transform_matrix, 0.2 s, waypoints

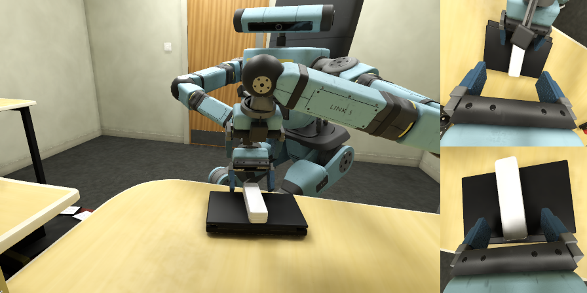R 467 351 62, 34 60 -72, 87 -50 0, 94. L 518 402 195, -17 -30 -94, -87 50 0, 94. Camera 865 817 387, -50 -80 -33, -85 53 3
right matrix: 0.360 0.867 0.343 0.467 0.626 -0.498 0.601 0.351 0.692 -0.002 -0.722 0.062; gripper: 0.094
left matrix: -0.470 -0.866 -0.172 0.518 -0.813 0.501 -0.296 0.402 0.343 0.001 -0.939 0.195; gripper: 0.094

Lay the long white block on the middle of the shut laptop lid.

right matrix: 0.358 0.867 0.345 0.459 0.625 -0.498 0.602 0.336 0.694 0.000 -0.720 0.089
left matrix: -0.470 -0.866 -0.173 0.518 -0.814 0.500 -0.296 0.402 0.343 0.002 -0.939 0.195
